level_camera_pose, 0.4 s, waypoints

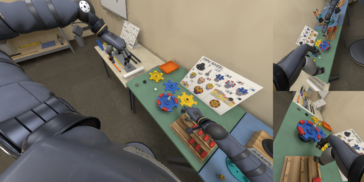R 331 606 228, 4 98 20, -14 -20 97, 31, tips 15 24 125, 23 70 125, 7 70 125, -10 40 65, -22 40 59. L -88 292 395, 1 100 0, -98 1 18, 49, tips 15 -15 124, 24 -79 126, 6 -79 125, -10 -41 66, -22 -40 59. Base. Camera 1523, 0 81 58, 100 0 0
R583652307504598520486480597031t500500500i500500500m500500500r500500500l500500500 L478573349501600500402501518049t500500500i500500500m500500500r500500500l500500500 B500500500

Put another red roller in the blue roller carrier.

R605659295500600501446499584030r500500502l501499500 L478573349501600500402501518050m500499500l500500499
